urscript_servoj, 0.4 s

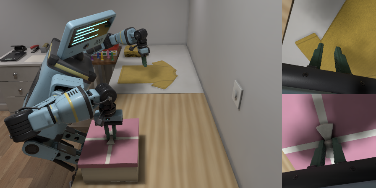R joints 103 124 -51 132 112 -96 -60, 242 -496 928, 0 0 -100, -96 28 0, 17. L joints 134 35 -80 86 -83 98 -127, 590 182 940, 7 -10 -99, 0 100 -10, 26. Torso joints 277. Base. Camera 179 -1295 1581, 21 84 -50, 96 -27 -4
servoj([1.7974, 2.1619, -0.8973, 2.3104, 1.9603, -1.6728, -1.0446]) # right
rq_move(215) # right
servoj([2.3401, 0.6072, -1.4022, 1.4924, -1.4507, 1.7172, -2.2205]) # left
rq_move(195) # left
set_torso([0.277])
set_base([0.000, 0.000, 0.0000])

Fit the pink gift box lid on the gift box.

servoj([1.7934, 2.1606, -0.9090, 2.3133, 1.9525, -1.6646, -1.0462]) # right
rq_move(255) # right
set_base([0.000, 0.000, -0.0005])
